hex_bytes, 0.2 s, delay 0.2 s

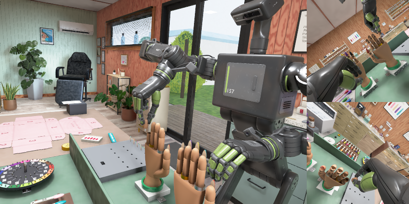R -14 186 593, -3 100 -2, -85 -4 -53, 0, tips 15 36 124, 16 55 126, 7 45 63, -10 42 56, -22 41 51. L 173 278 465, -63 75 -20, 71 66 24, 8, tips 15 -36 124, 21 -58 125, 4 -58 125, -12 -58 122, -28 -60 109. Camera 1218, 1 21 98, 100 -6 0

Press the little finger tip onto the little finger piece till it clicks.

8327F08417F17EB804FFF800800800800800800800800800800800800800800800800800800800800800EBE800800800800800800800800800800800800800800800
